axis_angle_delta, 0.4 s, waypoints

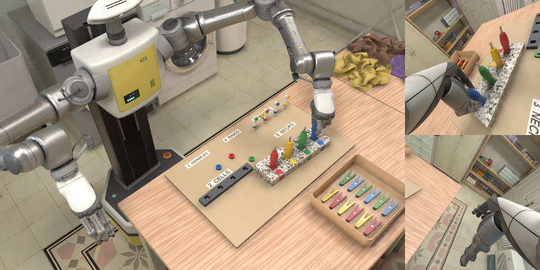R 553 -453 249, 0 0 -100, 98 -17 0, 104, tips 9 -10 133, 25 112 135, 7 113 135, -11 113 131. L 727 323 106, -1 0 -100, -76 65 1, 19, tips 15 -26 134, 16 -74 136, 7 -49 67, -11 -47 60. Base. Camera 1128 -573 1076, -51 45 -73, 71 71 -6

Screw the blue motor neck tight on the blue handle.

right position: 0.0 0.0 0.0; rotation: 1.00 0.05 -0.02 0.1
left position: 0.1 0.0 0.0; rotation: 0.00 -0.44 -0.90 1.2; gripper: 1.2; thumb: 0.0 -0.4 0.1; index: 0.0 0.6 0.0; middle: 0.0 0.2 1.3; ring: 0.0 0.4 1.1
base: 0.0 0.0 0.0
